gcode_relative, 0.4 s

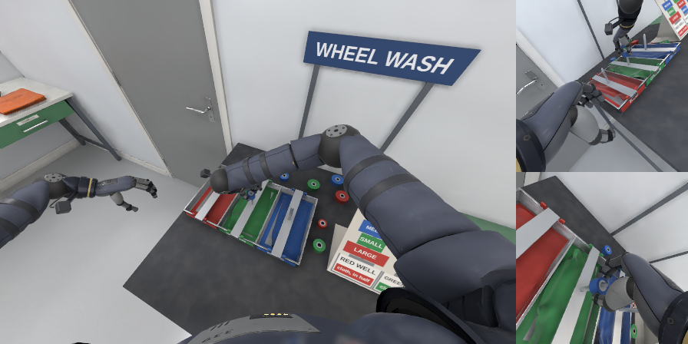R 513 -36 121, -10 -15 -98, 79 -61 2, 27, tips 15 25 124, 24 67 125, 7 67 125, -10 43 56, -22 42 51. L 504 343 166, -10 -34 -93, -50 83 -25, 60, tips 15 -9 124, 21 -84 125, 4 -84 125, -13 -84 122, -27 -86 109. Base. Head -8 50. Camera 127 -10 715, 64 -9 -77, -14 -99 0

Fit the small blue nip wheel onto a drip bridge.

T1 G91 G1 X0.1 Y0.0 Z-9.1 A0.0 B0.9 C0.0 S11.7
T2 G91 G1 X0.0 Y0.0 Z0.0 A0.0 B0.0 C0.0 S59.6
